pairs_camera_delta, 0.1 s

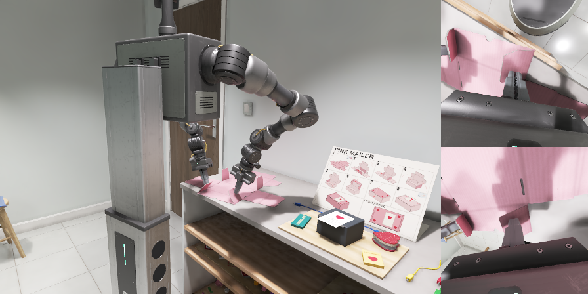R 78 211 1331, -29 87 39, 76 46 -46, 0. L -74 183 1438, 25 97 3, -78 18 60, 3. Base. Camera 542, 2 -98 -22

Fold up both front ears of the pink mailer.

R: position x=-4 y=-7 z=-46 rotation rx=-4.2 ry=+6.3 rz=-1.0 | L: position x=-21 y=-20 z=+17 rotation rx=+3.4 ry=+6.6 rz=+2.9 grip=+29 | base forward=+0 left=+0 turn_left=+0.0
